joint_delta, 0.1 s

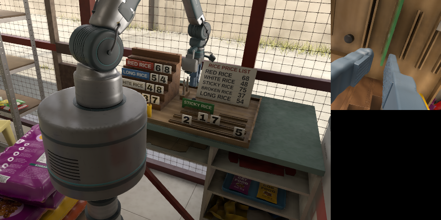R joints 20 37 110 1 33 -112, 512 -173 143, 0 1 -100, -100 -1 0, 20. Torso joints 261. Base. Camera -620 -513 594, 82 34 -45, 41 -91 5

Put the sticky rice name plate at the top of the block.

R529537495493466477500 B500500500
